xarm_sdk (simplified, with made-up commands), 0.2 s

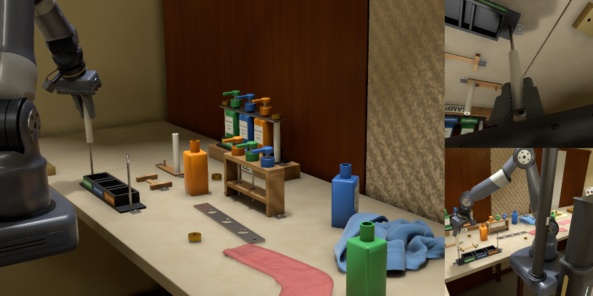R 361 394 196, 32 25 -91, -63 78 0, 16. Base. Camera -243 -1394 549, 48 85 -24, 87 -50 -3
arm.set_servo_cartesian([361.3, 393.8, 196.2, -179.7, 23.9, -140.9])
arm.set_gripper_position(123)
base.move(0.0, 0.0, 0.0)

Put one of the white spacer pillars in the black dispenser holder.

arm.set_servo_cartesian([360.0, 392.8, 182.2, -179.7, 24.0, -140.9])
arm.set_gripper_position(4)
base.move(0.0, -0.1, 0.0)
